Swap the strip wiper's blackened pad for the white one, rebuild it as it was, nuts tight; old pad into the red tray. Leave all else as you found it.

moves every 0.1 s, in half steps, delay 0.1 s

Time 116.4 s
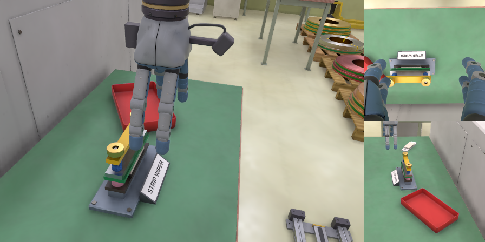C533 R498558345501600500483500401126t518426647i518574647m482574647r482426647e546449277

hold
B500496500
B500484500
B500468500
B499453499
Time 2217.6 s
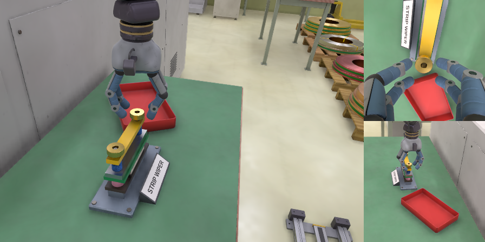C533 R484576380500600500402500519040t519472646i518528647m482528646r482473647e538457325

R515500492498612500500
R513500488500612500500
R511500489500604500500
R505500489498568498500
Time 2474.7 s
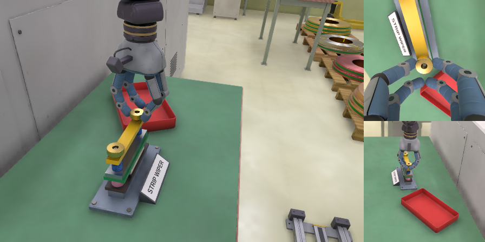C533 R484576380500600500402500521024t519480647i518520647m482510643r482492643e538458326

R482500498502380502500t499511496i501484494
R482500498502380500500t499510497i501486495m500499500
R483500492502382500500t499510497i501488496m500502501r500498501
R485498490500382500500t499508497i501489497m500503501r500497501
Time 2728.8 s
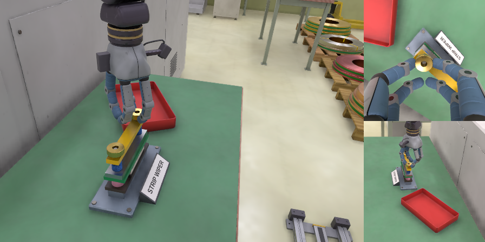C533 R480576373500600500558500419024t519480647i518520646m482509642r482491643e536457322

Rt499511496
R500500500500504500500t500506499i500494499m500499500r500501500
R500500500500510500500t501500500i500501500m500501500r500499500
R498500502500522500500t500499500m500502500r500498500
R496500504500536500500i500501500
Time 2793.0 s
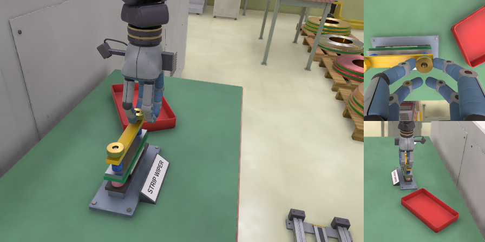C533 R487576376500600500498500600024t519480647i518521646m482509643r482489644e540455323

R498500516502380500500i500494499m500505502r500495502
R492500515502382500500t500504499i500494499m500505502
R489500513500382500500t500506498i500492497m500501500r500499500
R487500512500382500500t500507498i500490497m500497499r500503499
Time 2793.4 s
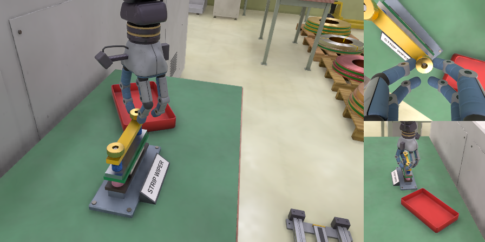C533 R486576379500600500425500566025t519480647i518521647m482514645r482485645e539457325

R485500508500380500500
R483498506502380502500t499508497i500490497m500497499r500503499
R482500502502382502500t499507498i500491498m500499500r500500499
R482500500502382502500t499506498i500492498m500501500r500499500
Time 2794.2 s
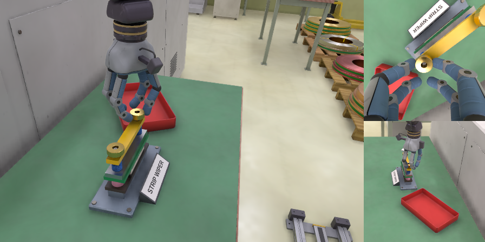C533 R480576378500600500441500420025t519479647i518521647m482512645r482487645e536458325

R492500483500382500500t500508497m500498499r500502499
R496498482500382500500
R498500482502382502500
R500500484500394502500
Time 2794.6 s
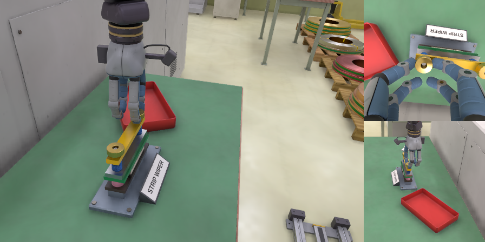C533 R479576375500600500518500402024t519480647i518520647m482511644r482488644e535458323

R504500485500414500500t499509497i500489496m500498499r500502499
R503500492500444500500t499511496i500487495m500496498r500504498
R502500496500474500500t499512496i500485495m500495498r500505498
hold
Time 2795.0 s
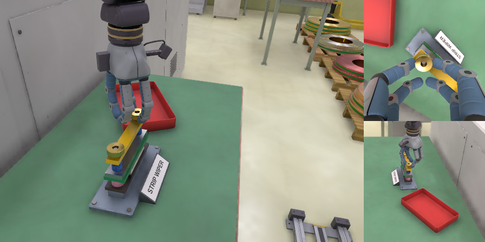C533 R480576373500600500558500418024t519480647i518520646m482508642r482491642e536457322

Rt499512496
Ri500486495r500501500
R500498500500502500500t500506498i500493498m500499500
R500498500500508500500t501500500i500499500m500501500r500500499
R498500502500520500500t500499500i500501500r500499500
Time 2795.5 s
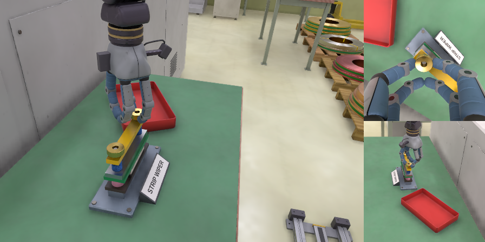C533 R480576373500600500556500417025t519479647i518520646m482507642r482492642e536457322

R496500504500534500500m500501500
R497500508500558500500t500500499i500501500m500501500r500498501
R497500512500586500500t500499499m500502500r500498500
R500500516500606500500t500496500i500505500m500506501r500494501
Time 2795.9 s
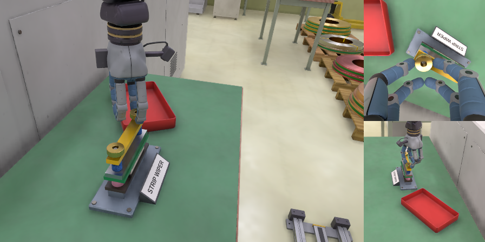C533 R479576375500600500520500402029t519477646i518522647m482508642r482491642e536457323

R500500516498612500500t500492500i500507500m500515503r500486503
R504500516498612500500t499494500i500506500m500516503r500485503
R508502515498612498500t499498500i500503500m500514503r500487503
R512500515500612498500
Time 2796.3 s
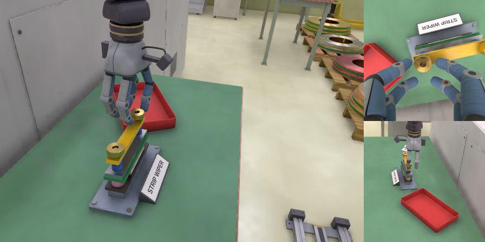C533 R479576378500600500453500412041t519471646i518528647m482521645r482478645e535458325

R512500513500614500500r500496501
R513500509500614500500m500502501
R517502506498614500500
R518500502498612500500m500501500r500499500
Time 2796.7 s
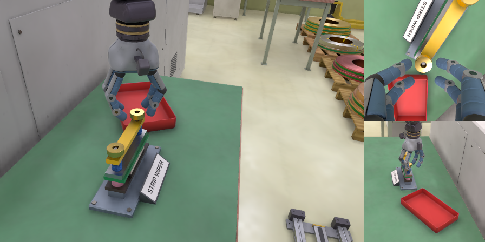C533 R482576380500600500404500471040t518472647i518528647m482527647r482473646e536458326

R518500500500612500500
R516500496500612500500
R515500492498612500500
R513500488498614500500
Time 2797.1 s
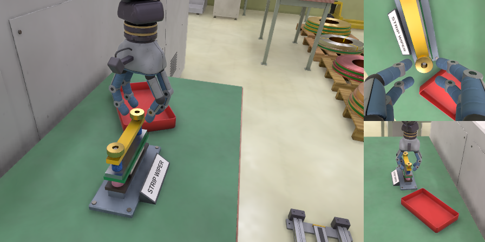C533 R486576379500600500417500556040t518472647i518528647m482528646r482472646e539457325

R511500487498614500500
R507500489500588500500
R503500494500546500500
hold
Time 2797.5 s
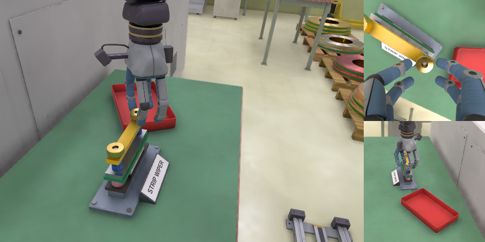C533 R487576377500600500463499593040t518472647i518528647m482528646r482472646e540456323

hold
hold
Rt500503500i500496500m500497500r500503500
Rt500507500i500495500m500495500r500506500
Rt500505500i500495500r500509500
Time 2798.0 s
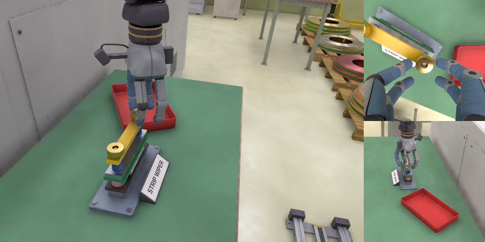C533 R487576377499600500464500593035t518475647i518525647m482526646r482475646e540456323

Rt500505500i500495500m500495500r500504500
Rt500505500i500495500m500495500r500504500
Ri500495500r500503500
Rt500502499i500496498m500497499r500503499
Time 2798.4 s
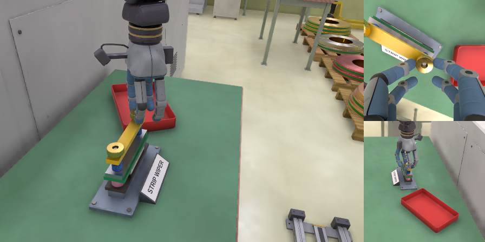C533 R487576377499600500464500593027t518479647i518522647m482520646r482480646e540456323

Rt500505497i500490496m500493497r500508497
Rt500509496i500485494m500488495r500512495
Rt500510497i500485495m500489496r500511496
R500498502500496500500t500511497i500484495m500492498r500508498
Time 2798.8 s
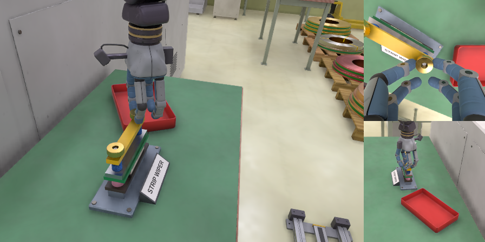C533 R487576377500600500464500593025t518480646i518521646m482510642r482491642e540456324

R500498502500486500500i500483495r500505499
R498500504500470500500t500511496m500497499
R497500506500450500500
R493500509500426500500i500485495m500499500r500501500
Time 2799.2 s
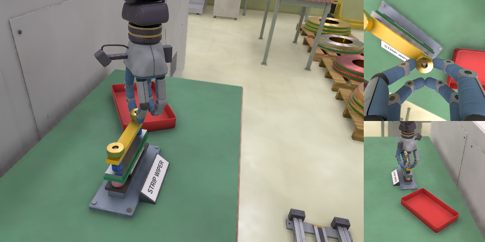C533 R487576378500600500446500584024t519480646i518520646m482507642r482494642e539456324

R489498511502404500500t500509497i500486495m500501500r500499500
R487500510502390500500i500487495
R485498508502384500500t499508497i500488496m500501500r500499500
R485500506500382500500m500501501r500499501
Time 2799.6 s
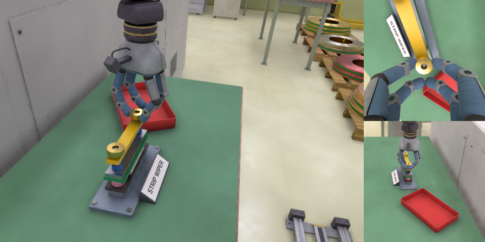C533 R485576379500600500407500537024t520480646i518520646m482508642r482493642e538457325

R482500502500382500500t499509497i501487496m500499500r500501500
R482500500502382502500t499510497i501487496
R483498496502382502500
R485498492502382500500t499509497i501488496m500501500r500499500
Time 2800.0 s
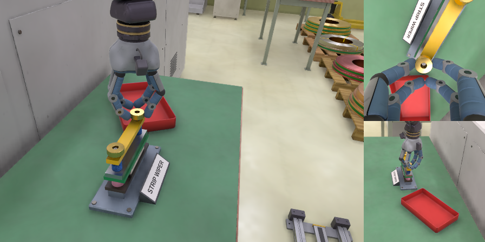C533 R481576379500600500414500449023t519480646i518520646m482508643r482493642e536458325

R485500490502384500500t499509497i501488496m500501500r500499500
R490500485500384500500t499507497i501491497m500503501r500497501
R492500485500384502500t499508497i501490497m500502501r500498501
R494500483500382502500t499509496i501489496m500500501r500500501
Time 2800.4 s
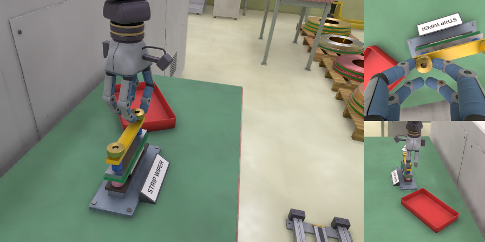C533 R479576377500600500468500405024t519480646i518520646m482510643r482492643e535458325

R500500482502382500500t499510497i501487496m500498499r500502499
R500500484502394500500t499513496i501484495m500495498r500505498
R505500487500416500500t500509498i502489497m500500499r500500499
R505500491500446500500t500510497i502487496m500499500r500501500
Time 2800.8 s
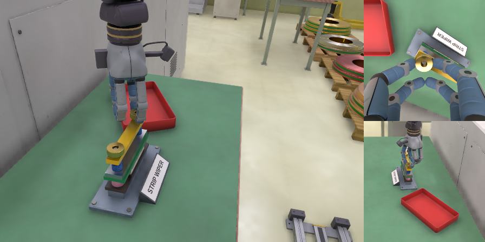C533 R479576374500600500548500412024t519480647i518520647m482508642r482493642e536457323

R504500496500474500500i502486495
Rt499506498i502492498m500505502r500495502
Ri502493498m500504502r500496502
Ri502493498m500504501
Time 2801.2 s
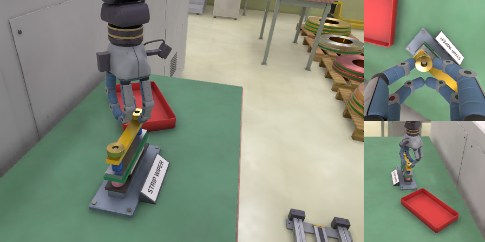C533 R480576373500600500558500418025t519479647i518520647m482511644r482490644e536457322

R500500500500504500500t500503499i501496499m500499500r500501500
R500500500500508500500t501500500i500499500m500497499r500503499
R498500502500520500500i500501500m500498499r500502499
R496500504500534500500t501500500
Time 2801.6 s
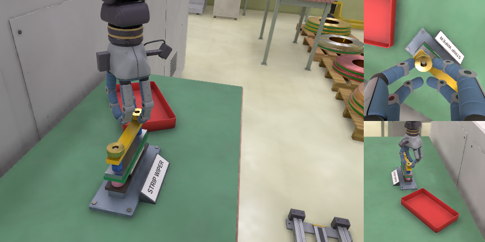C533 R479576373500600500552500415027t519478647i518521647m482510644r482491643e536457322

R497500508498560500500t500500499i500501500m500501500r500499500
R497500512498588500500t500499500i500501500m500502500r500498500
R500500516498608500500t500496499i500505499m500506500r500494500
R500500518500614500500t499492500i500507500m500514502r500485502
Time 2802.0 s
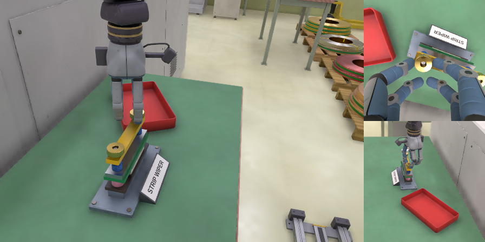C533 R479576375500600500509500400029t519477647i518522647m482511643r482490643e535457323

R504500518500616500500m500514503r500485503
R508502515498616498500t499497500i500503500m500512503r500487503
R512502515498616500500t500501500
R514502513500616500500t500502500r500496501
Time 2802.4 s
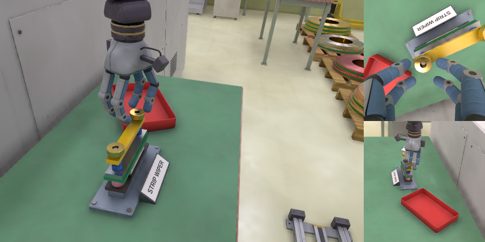C533 R480576379500600500427500432042t518470647i518528647m482526646r482474646e536458326

R515498508500616500500m500502500
R517500504498616500500
R518500502498616500500r500499500
R518500498498616498500
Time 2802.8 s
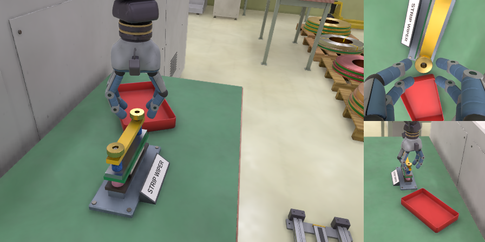C533 R483576380499600500400499496040t519472647i518528646m482528646r482473647e537458326

R515500494500616498500
R515500492500616500500
R513500488500616500500
R511500487498616500500
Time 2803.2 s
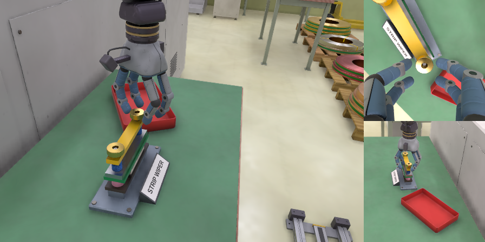C533 R487576379500600500436500577040t519472647i518528646m482528646r482472647e539456324

R506502483498616500500
R504500483498616500500
R500500482500616500500
R498500482500616500500
